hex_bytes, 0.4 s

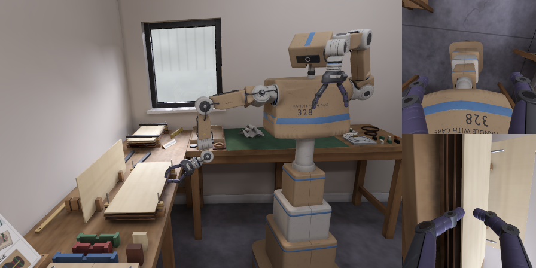R -200 599 1211, -89 41 -20, -42 -91 3, 12, tips 0 -15 146, 0 14 146. L 551 222 1089, 0 100 0, -100 0 -9, 126, tips 0 75 146, 0 -74 147. Base. Camera 688, -1 29 96, 100 5 0

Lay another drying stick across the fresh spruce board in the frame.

8B6AC255B800800800CF68007B6801800849800800800800800800800000800800800800800800800800800
